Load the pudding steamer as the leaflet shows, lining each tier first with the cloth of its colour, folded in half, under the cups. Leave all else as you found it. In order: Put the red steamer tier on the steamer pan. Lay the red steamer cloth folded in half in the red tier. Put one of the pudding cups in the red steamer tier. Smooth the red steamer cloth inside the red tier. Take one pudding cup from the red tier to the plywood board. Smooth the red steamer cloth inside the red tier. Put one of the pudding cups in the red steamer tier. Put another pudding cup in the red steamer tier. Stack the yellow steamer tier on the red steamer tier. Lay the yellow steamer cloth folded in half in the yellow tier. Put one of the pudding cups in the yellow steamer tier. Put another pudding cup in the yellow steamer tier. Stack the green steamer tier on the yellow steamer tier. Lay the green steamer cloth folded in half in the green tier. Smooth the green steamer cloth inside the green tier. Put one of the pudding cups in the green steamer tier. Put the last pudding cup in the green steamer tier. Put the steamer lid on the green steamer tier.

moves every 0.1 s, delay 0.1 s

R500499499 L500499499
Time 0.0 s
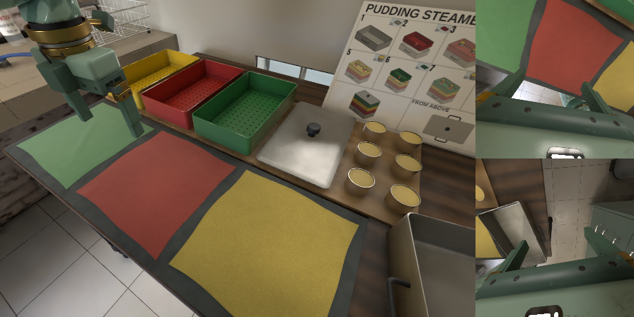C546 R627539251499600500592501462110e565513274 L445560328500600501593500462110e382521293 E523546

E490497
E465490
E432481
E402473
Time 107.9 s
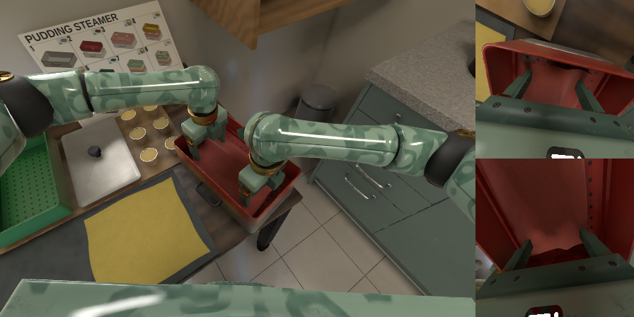C557 R515627308498600499571502571092e587571295 L481627342499600498571502571085e421555307 E502557

R498501497
R497502496 L498501499499500501500
R496501496 L498500498
R497497497 L498497499
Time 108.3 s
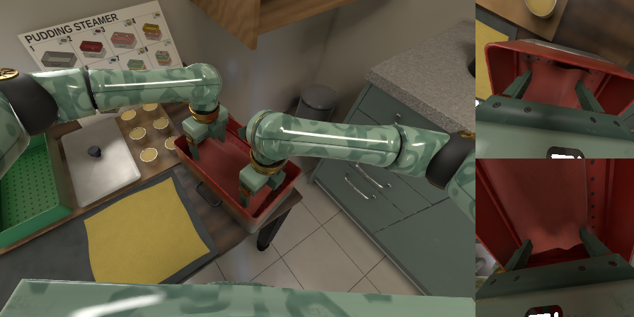C557 R514627307496600497571505571092e587572295 L481627341496600496570505571085e422554308 E502557

R500493499499500501489 L499492500500500500491
R503490502500500500500 L503489503
R507490506501500499470 L507490506501500500483
R511494511501500499500 L510494509501500499500
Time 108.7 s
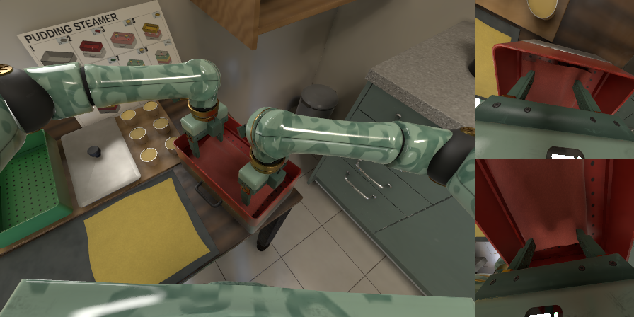C557 R514624307496600497571505571081e587570295 L481624342496600496570505571076e422553308 E502557

R514498514502500498485 L512497512502500498486
R514499513502500498500 L513499512502500498500
R512499511502500498493 L511499510502500498493
R509500509 L508499508
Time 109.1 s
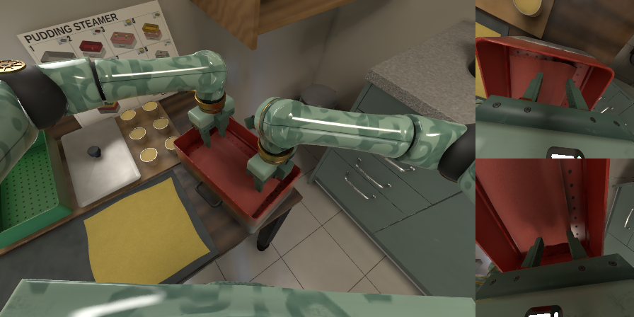C557 R520623313499600499571502571046e591567295 L486623347498600498570502571045e427552309 E502557

R507500507501500499500 L505499506501500499500
L503500502
L501500500
hold
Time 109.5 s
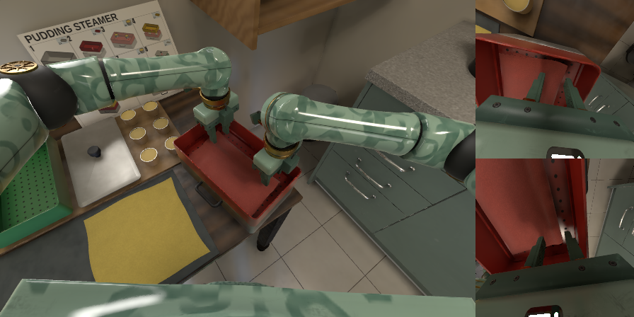C557 R523623316500600500571500571039e592567295 L489623349500600499571500571038e429553309 E502557

hold
hold
R500501499 L500501500
R500503499 L499502501
R499504499499500501500 L499504502499500501500
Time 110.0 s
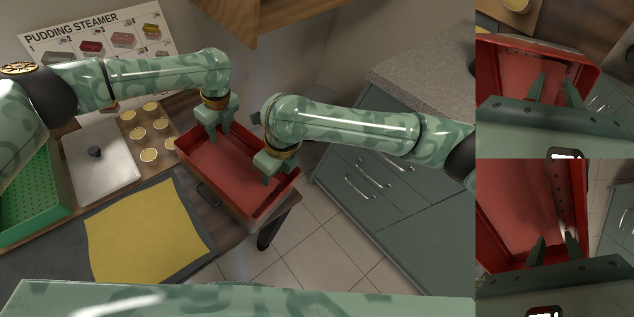C557 R523623316500600501571499571039e592567295 L489623349500600500571500571038e430553309 E502557

R499505499 L499506502
R500506499499500501500 L500506501499500501500
R499506499499500501500 L500506501
R500505499 L500506500
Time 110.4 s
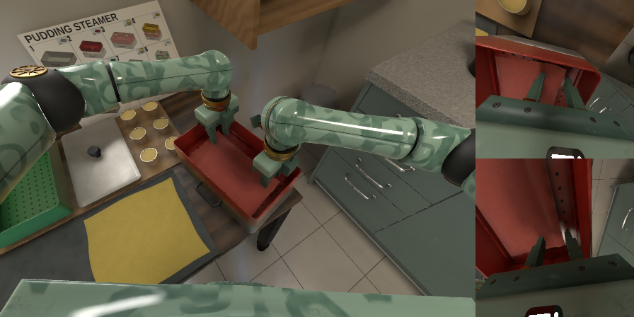C557 R523626315499600499571502571039e592569294 L488626350499600498571502571038e432554309 E502557

R500505499e499507496 L499505500
R500504500 L500503500
R500502500 L500502500
hold
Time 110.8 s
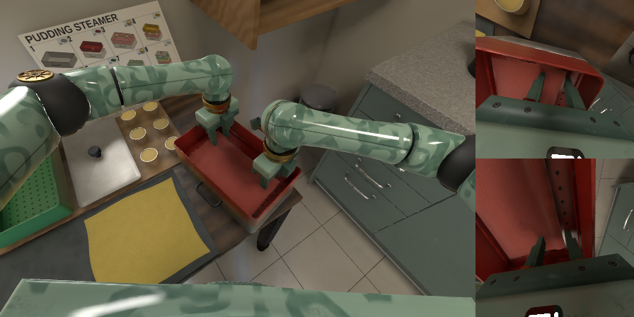C557 R523628316498600499571502571039e592571293 L488628351499600498571502571038e433556309 E502557

hold
R500501499500500500494 L500500499500500500495
hold
hold
hold
